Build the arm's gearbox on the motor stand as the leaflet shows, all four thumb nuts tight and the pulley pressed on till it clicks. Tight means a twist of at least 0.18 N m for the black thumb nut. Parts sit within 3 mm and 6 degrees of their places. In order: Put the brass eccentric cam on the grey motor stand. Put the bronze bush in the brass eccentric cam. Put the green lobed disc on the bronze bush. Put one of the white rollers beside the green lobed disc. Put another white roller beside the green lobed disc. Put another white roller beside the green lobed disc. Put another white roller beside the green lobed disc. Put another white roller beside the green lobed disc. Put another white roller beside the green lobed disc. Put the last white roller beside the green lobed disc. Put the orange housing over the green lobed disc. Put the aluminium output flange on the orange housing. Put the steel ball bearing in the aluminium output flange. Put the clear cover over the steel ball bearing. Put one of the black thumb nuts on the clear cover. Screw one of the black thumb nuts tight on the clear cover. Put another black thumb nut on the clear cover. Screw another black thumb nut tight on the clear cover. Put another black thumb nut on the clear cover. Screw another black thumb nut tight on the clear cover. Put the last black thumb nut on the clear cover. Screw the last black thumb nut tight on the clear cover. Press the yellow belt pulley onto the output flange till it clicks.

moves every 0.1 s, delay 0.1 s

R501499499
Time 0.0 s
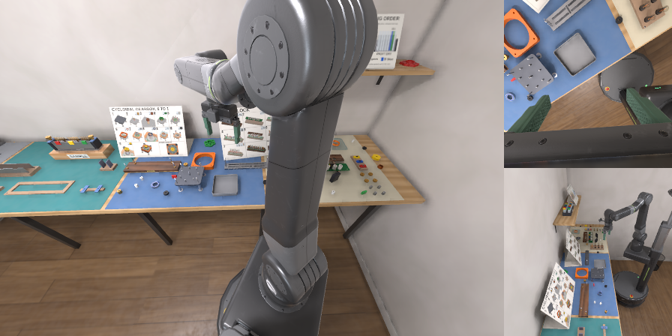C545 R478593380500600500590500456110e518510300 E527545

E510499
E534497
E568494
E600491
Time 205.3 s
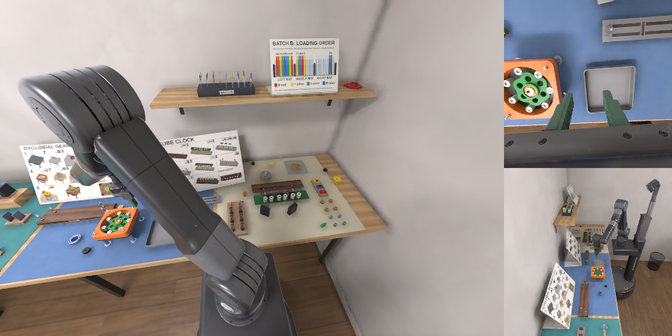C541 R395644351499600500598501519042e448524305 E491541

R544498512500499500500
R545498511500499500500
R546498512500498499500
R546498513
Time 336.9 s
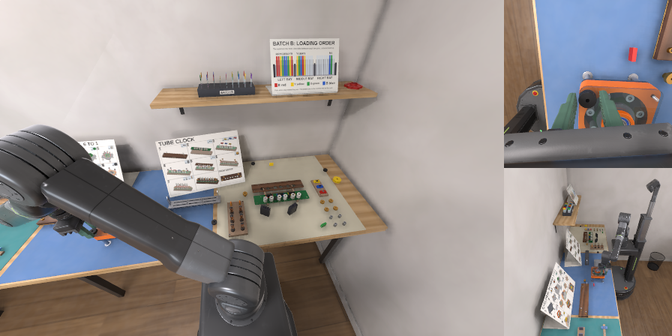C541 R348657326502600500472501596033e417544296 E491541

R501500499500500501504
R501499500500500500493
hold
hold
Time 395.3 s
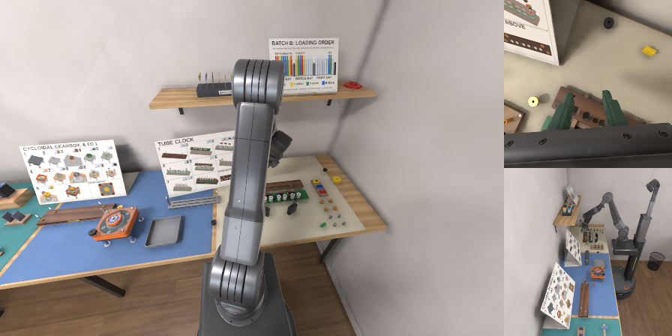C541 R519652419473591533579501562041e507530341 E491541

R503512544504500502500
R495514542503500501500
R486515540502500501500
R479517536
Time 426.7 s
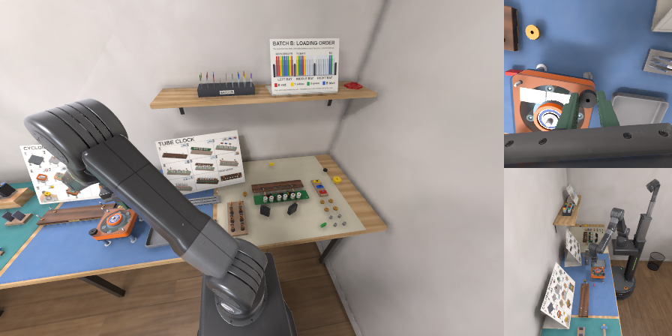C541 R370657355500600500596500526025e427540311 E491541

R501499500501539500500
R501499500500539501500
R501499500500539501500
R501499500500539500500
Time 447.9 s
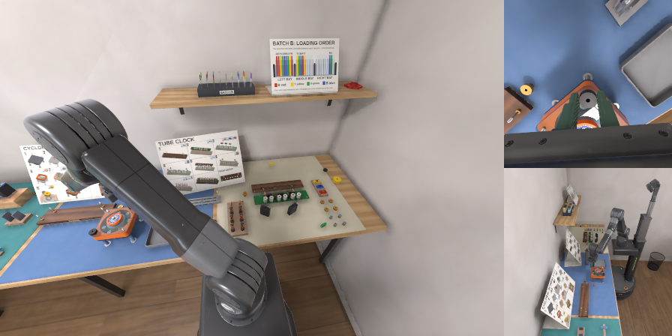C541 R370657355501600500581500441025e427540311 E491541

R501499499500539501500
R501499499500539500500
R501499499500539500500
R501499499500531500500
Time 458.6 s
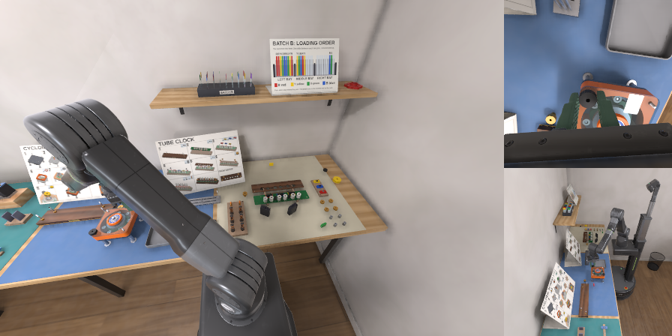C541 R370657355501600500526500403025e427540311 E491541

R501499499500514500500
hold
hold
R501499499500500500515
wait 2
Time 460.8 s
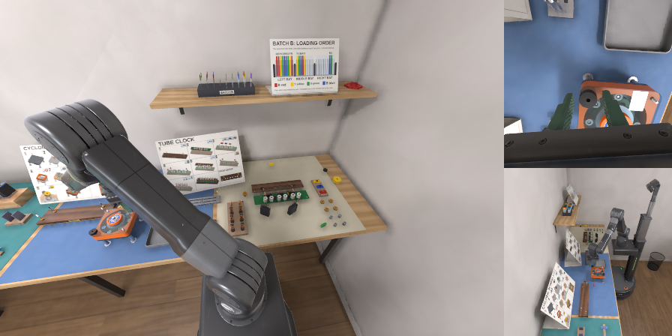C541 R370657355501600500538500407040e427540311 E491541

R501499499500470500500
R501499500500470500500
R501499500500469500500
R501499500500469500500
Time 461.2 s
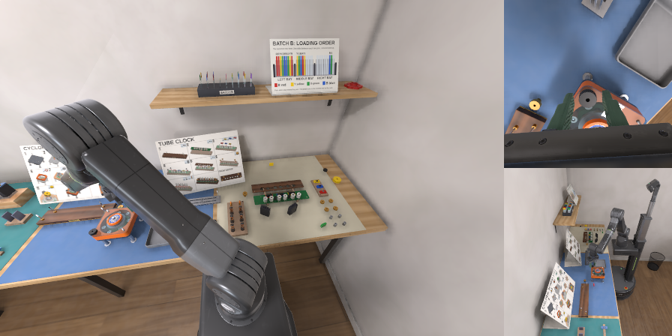C541 R370657355501600501579500438040e427540311 E491541

R501499499500470500500
R501499499500470501500
R501500500500470501500
R502500500500470500500
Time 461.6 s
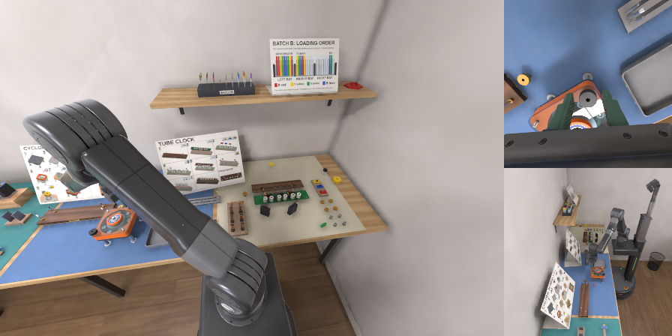C541 R370656355500600501598500481040e427539311 E491541

R501499499500470499500
R501499499500470500500
R501499499500470500500
R501499500500470500500
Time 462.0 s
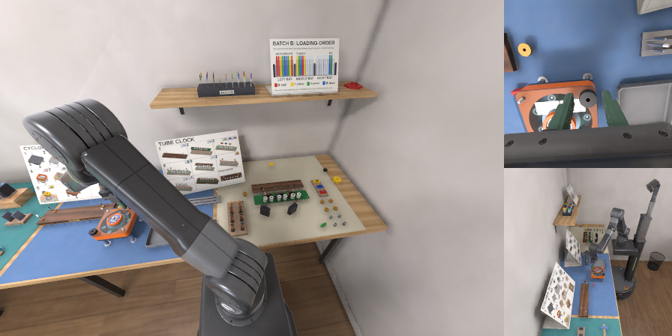C541 R370657355500600501596500526040e427539311 E491541

R501499500500469500500
R501500499500469500500
R501499499500470500500
R501499499500470500500
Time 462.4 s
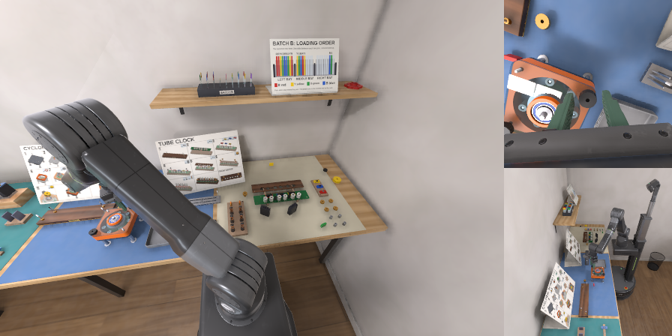C541 R370657355500600501574500567040e427539311 E491541

R501499500500470500500
R501499500500470500500
R501499499500470500500
R501499499500470500500
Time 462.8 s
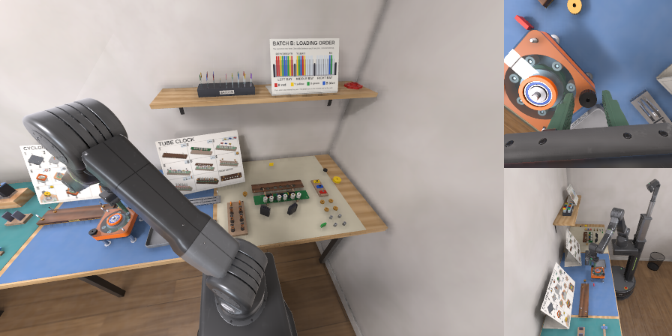C541 R370657355499600500536500593040e428539311 E491541

R501499499500470500500
R501500500500470501500
R501500500500476501500
hold
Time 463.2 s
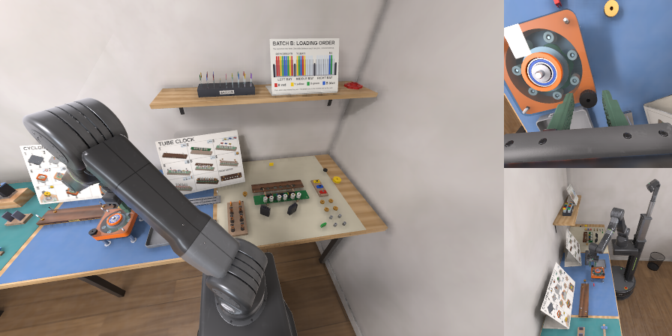C541 R370657355499600500492500600040e428539311 E491541

hold
R501499499501500500500
hold
R501499499500500500500
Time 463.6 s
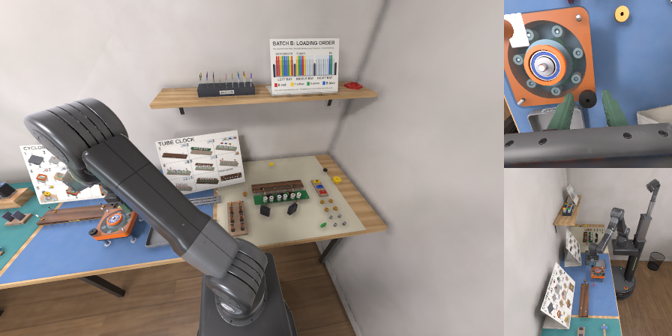C541 R370657355499600500487499599040e428539311 E491541

hold
hold
R501499500500500500493
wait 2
R501499499500500500504
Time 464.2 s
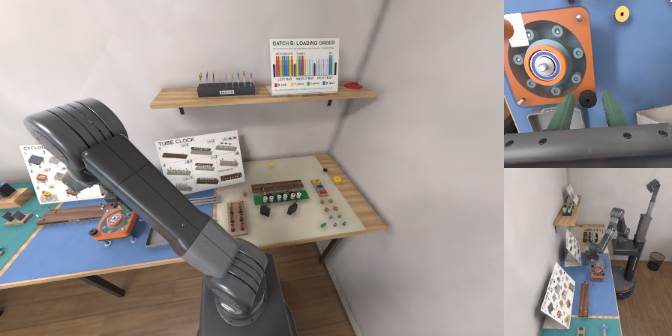C541 R370657355499600500487500599039e428539311 E491541

R501499499500500500493
hold
hold
hold
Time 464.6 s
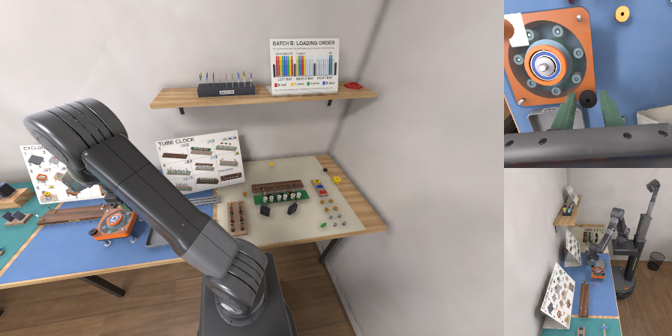C541 R370657355499600500487500599029e428539311 E491541

R501499499500500500493
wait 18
R501499500
hold
hold
R501499500500509500500
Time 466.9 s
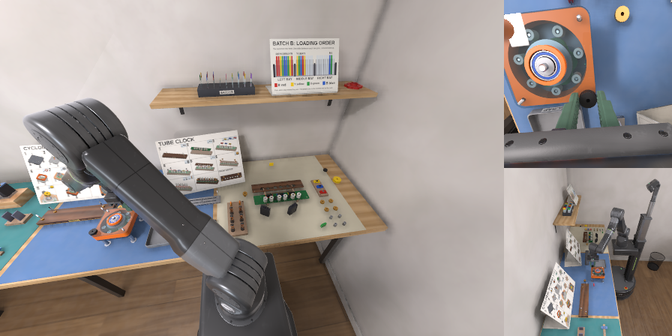C541 R370657355499600500487500599025e428539311 E491541

R501499500500525500500
R501499500500536500500
R501499500500539500500
R501499500500539501500
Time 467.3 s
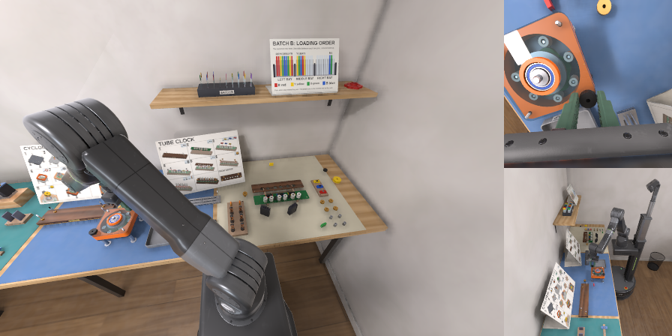C541 R370657355499600500526500596025e427539311 E491541

R501499500500539501500
R501499500500539500500
R501499499500539500500
R501499499500539500500
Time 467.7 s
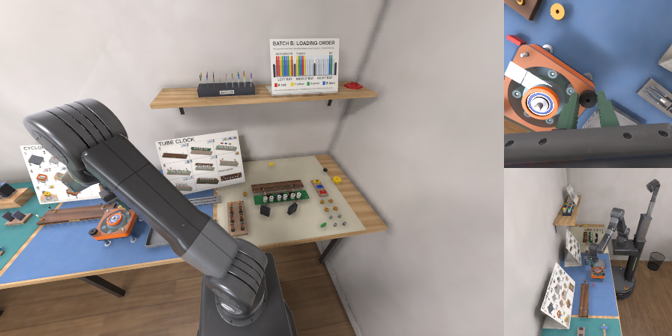C541 R370657356500600501576500565025e427539311 E491541

R501499499500539500500
R501499500500539500500
R501499500500539500500
R501499500500539500500
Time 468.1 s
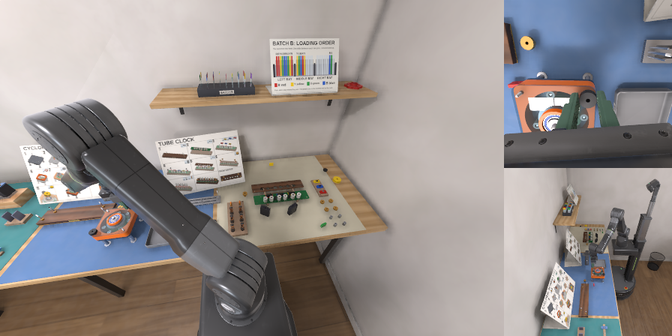C541 R370657355500600501599500511025e427540311 E491541

R501499499500539500500
R501499499500539500500
R501499499500539500500
R501499499500539500500
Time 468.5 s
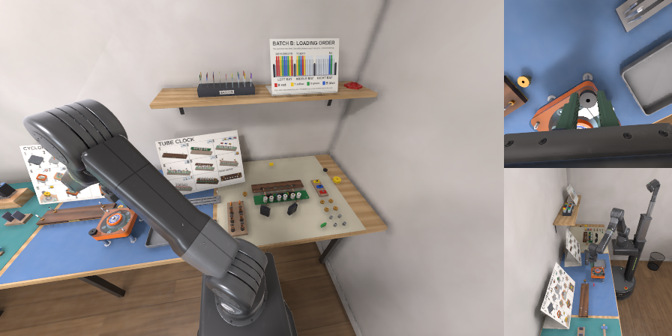C541 R370657355501600501588500453025e427540311 E491541

R501499499500539500500
R501499499500539500500
R501499499500539500500
R501499499500539500500
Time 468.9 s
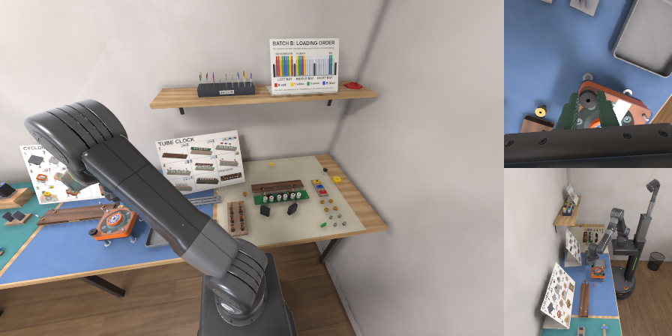C541 R370657355501600500547500412025e427540311 E491541

R501499499500531500500
R501499499500515500500
hold
hold
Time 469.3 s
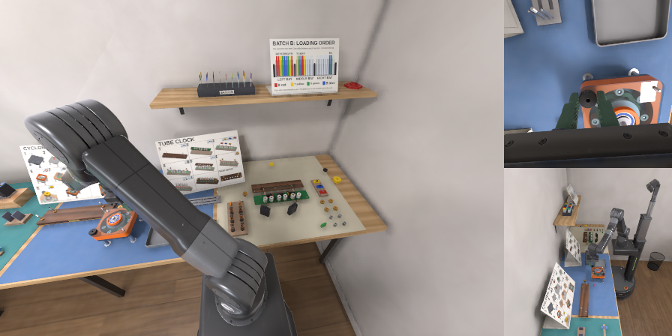C541 R371657355501600500513500401025e427540311 E491541

R501499499500500501514
hold
hold
hold
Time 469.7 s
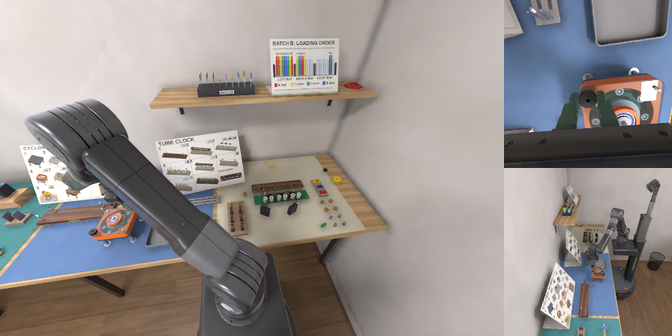C541 R371657355500600500513500401027e427540311 E491541

hold
hold
hold
hold
R501499500
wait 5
R501501500
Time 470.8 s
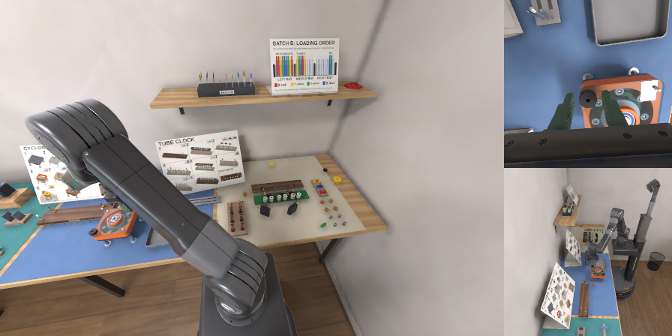C541 R371657355500600500513500401039e427540311 E491541

R501502500
hold
hold
hold
R501499499501500500493
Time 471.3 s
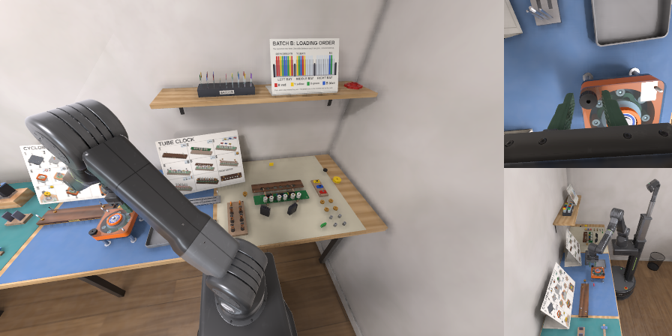C541 R371657355500600500513500401039e427540312 E491541

hold
hold
R501499500500500500493
R501499500500500500493
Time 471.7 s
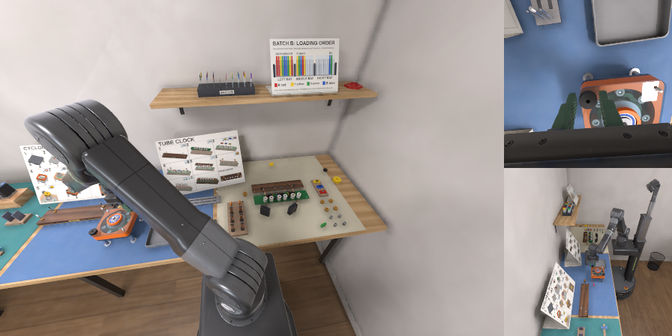C541 R371657355501600501513501401029e427540311 E491541

R501499500500500500493
R501499500500500500493
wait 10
R501499499
hold
hold
hold
hold
hold
R501499499500500500515
R501499499500500500514
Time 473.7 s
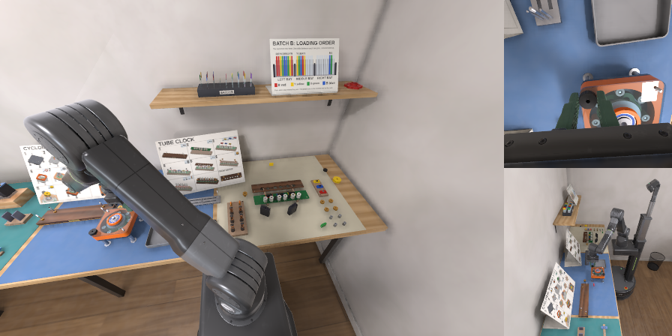C541 R371657355501600500513500401025e427540311 E491541

hold
hold
hold
hold
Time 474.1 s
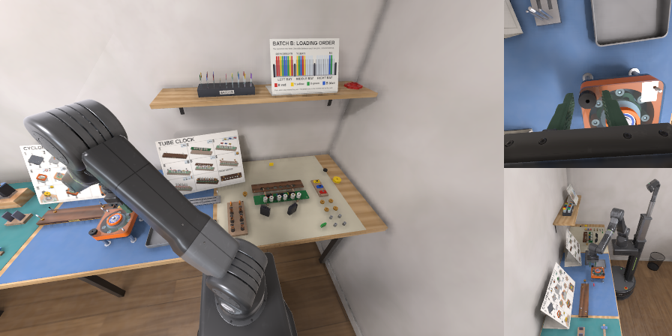C541 R370657355501600500513500401039e427540311 E491541

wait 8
R501499500500493500500
R501499500500481500500
R501499500500472500500
R501499500500470501500
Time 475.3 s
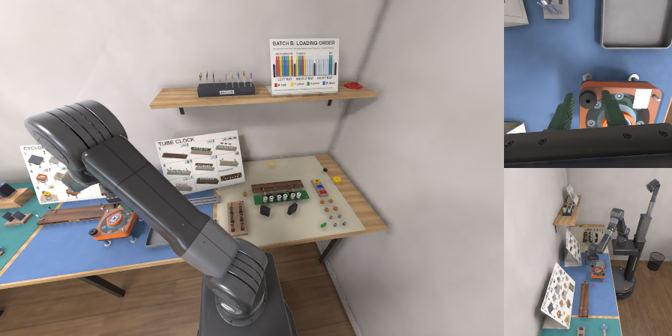C541 R371657355501600501537500407039e427540311 E491541

R501499499500470501500
R501499499500470500500
R501499499500470500500
R501500500500470500500
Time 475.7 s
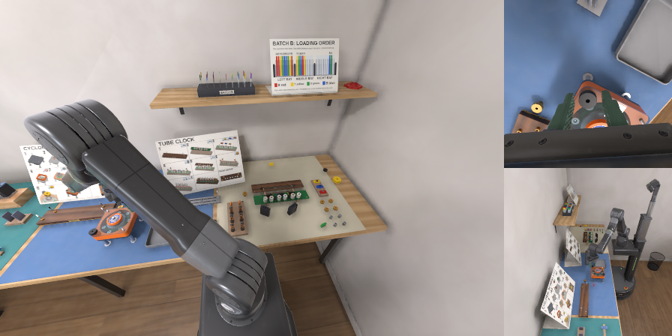C541 R370657355500600501575500434039e427540311 E491541

R502499500499469500500
R502499500499469500500
R501499500500470500500
R501499499500470500500
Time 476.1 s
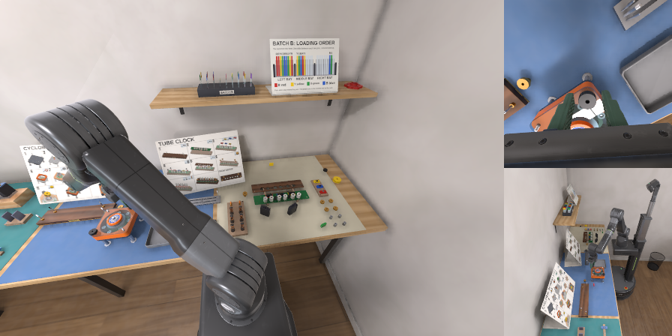C541 R371657356500600500597500475039e427540311 E491541

R500499499500470500500
R501499499500470500500
R501499499500470500500
R501499499500470501500
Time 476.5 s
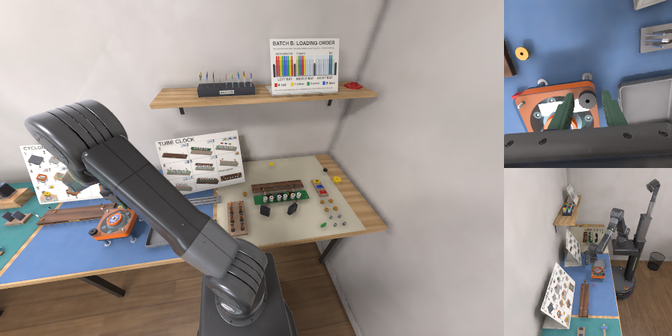C541 R370657355500600500598500521039e427540311 E491541

R501499500500470501500
R501499500500470500500
R501500499500469500500
R501500499500469500500
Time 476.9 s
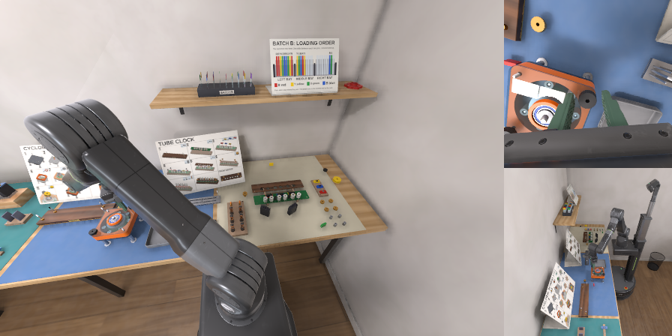C541 R370657355500600500578500563039e427540311 E491541

R501499500500470500500
R501499500500470500500
R501499499499470500500
R501499499499470500500
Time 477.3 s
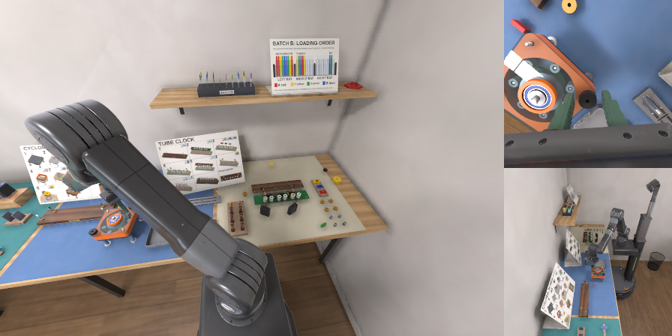C541 R370657355500600499542501591039e427540311 E491541

R501499500500470500500
R501499499500470500500
R501499499500470500500
R501499499500476500500
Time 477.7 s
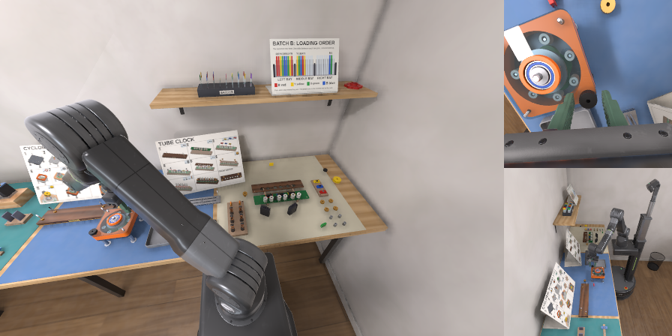C541 R370657355501600499497501600039e427540311 E491541

hold
hold
R502499500
hold
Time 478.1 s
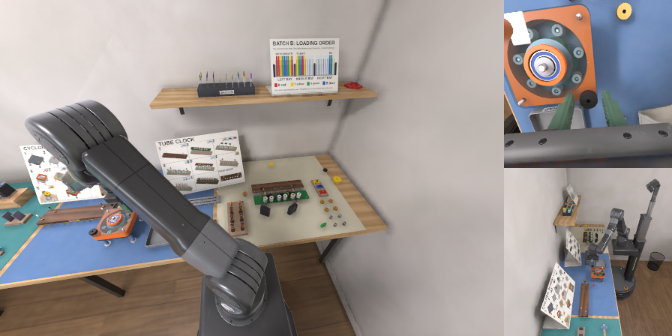C541 R370657355501600499487501599039e427540311 E491541

R501499500
hold
hold
R501499499500499500493
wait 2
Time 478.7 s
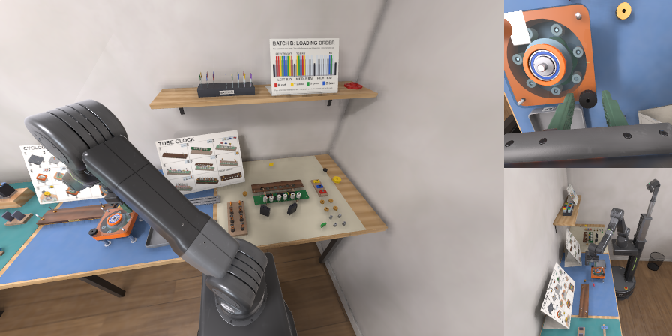C541 R370657355501600499487501599039e427540311 E491541

R501499500500500501493
hold
R501499499500501500493
hold
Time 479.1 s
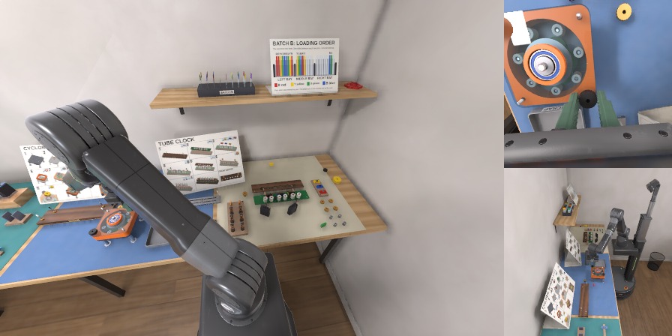C541 R370657355500600499487501599025e427540311 E491541

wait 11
R501499500
hold
hold
hold
hold
hold
hold
hold
R501499499501503500500
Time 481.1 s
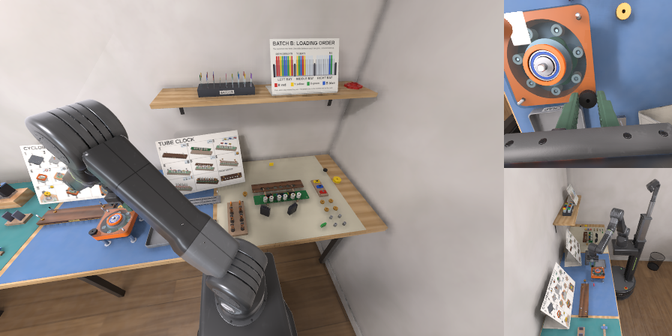C541 R370657355501600498487502599025e427540312 E491541

R501499499501509500500
R501499499500514500500
R501499500500515500500
R501499500500515500500
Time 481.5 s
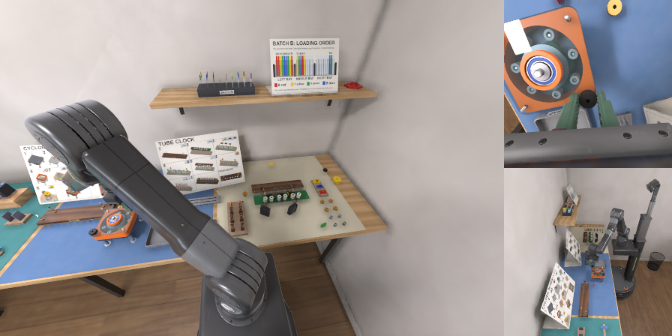C541 R370657355501600499505501600025e427540311 E491541

R501499500500516500500
R501499500500516500500
R501499500500515500500
R501499500500515500500
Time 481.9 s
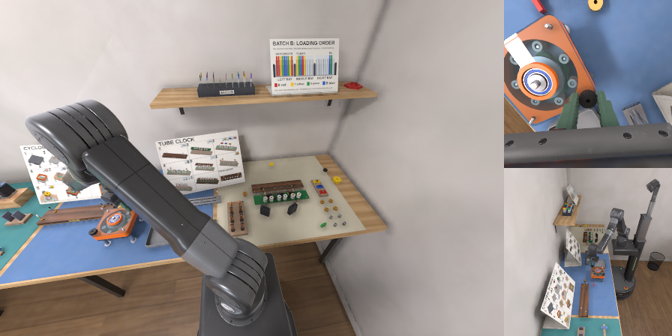C541 R370657355501600499528501596025e427540312 E491541

R501499500501515500500
R501499500501515500500
R501499500500515500500
R501499500500515500500
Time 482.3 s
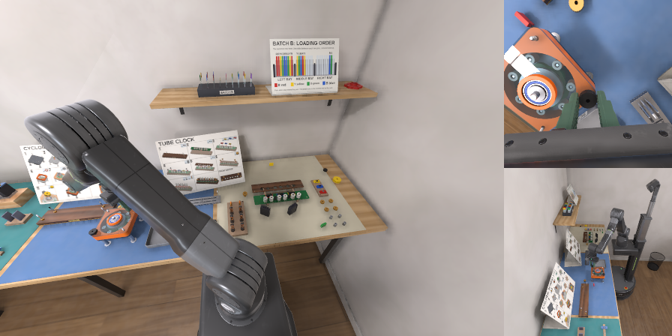C541 R370657355500600499550501587025e427540311 E491541

R501499499500515500500
R501499499500515500500
R501499499501515500500
R501499500501515500500
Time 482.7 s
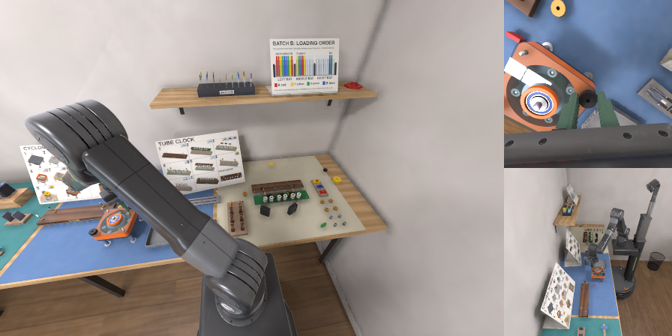C541 R370657355500600499568500573025e427540311 E491541

R501499500500515500500
R502499500500512500500
hold
hold
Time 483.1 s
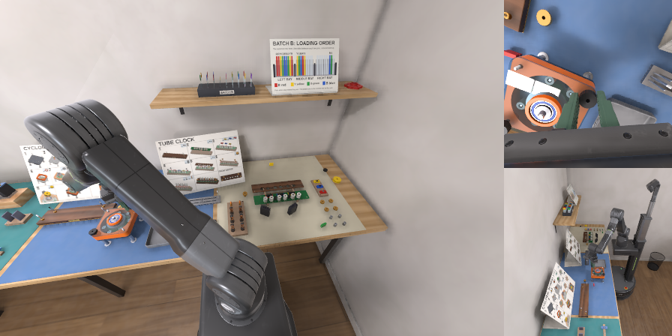C541 R370657355500600499579500561025e427540311 E491541

hold
R501499499500508500500
R501499499500523500500
R501499499500533500500
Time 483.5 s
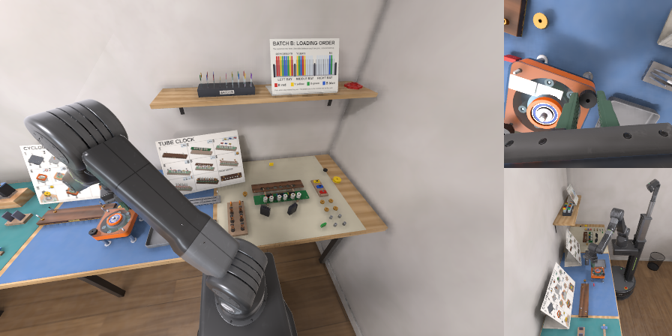C541 R370657355500600499588500547025e427540311 E491541

R501499499501536500500
R501499500501536500500
R501499500500536500500
R501499500500537500500
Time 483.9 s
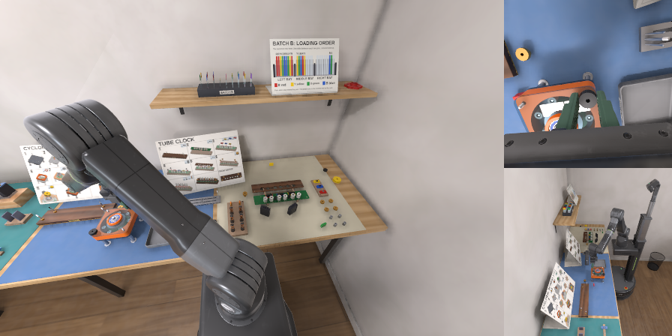C541 R370657355500600500600500494025e427540311 E491541

R501499500500537500500
R501499499500536500500
R501499499501536500500
R501499499501537500500
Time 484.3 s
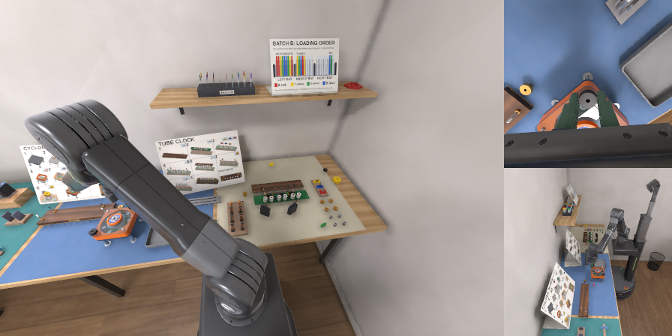C541 R370657355500600500581500442025e427540311 E491541

R501499499500537500500
R501499499500536500500
R501499500500536500500
R501499500500537500500
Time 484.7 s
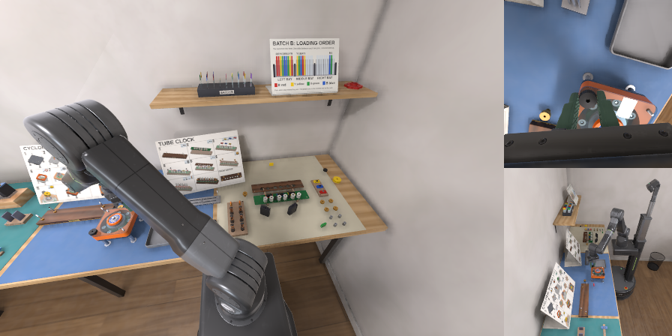C541 R370657355500600500538500408025e427540311 E491541

R501499499500528500500
R501499499500513500500
hold
hold
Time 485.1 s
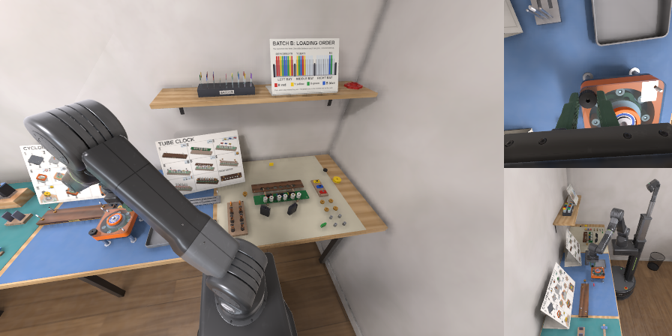C541 R370657355501600500513500401025e427540311 E491541

R501499499500500500514
hold
hold
hold
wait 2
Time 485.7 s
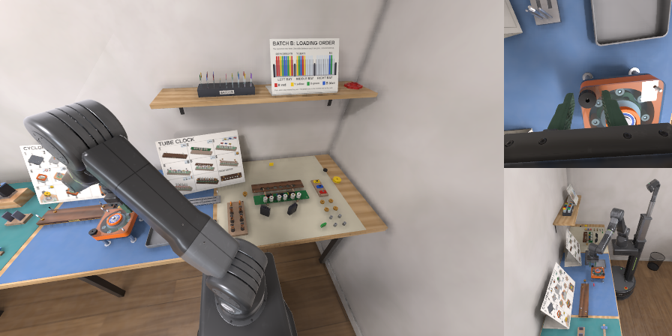C541 R370657355501600500513500401039e427540311 E491541

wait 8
R501499500500493500500
R501499500500481500500
R501499500500472500500
R501499499500470501500
